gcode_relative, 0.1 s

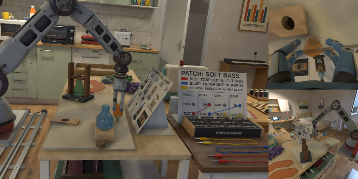R 840 180 96, -1 -1 -100, 15 99 -1, 67, tips 18 -41 147, 18 42 146, -18 44 147, -18 -43 147. Base. Camera 663 -1099 547, 19 95 -27, 98 -17 8

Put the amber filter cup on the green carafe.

G91 G1 X0.1 Y0.0 Z-1.9 A0.0 B0.0 C0.0 S54.9
M100 (thumb) 0.0 1.9 0.0
M100 (index) 0.0 -3.5 0.0
M100 (middle) 0.0 -3.7 0.0
M100 (ring) 0.0 3.2 0.0
